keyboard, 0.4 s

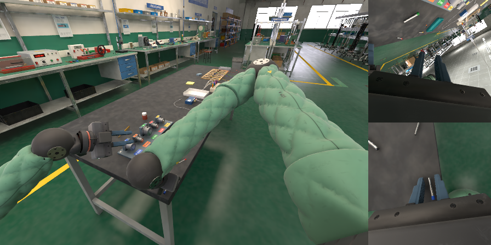R -53 478 350, 20 86 46, 92 0 -39, 23. L -202 343 442, 68 37 63, -22 -72 66, 23. Camera 494, 0 53 85, 100 0 0

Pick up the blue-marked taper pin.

R> f1 s1 x23
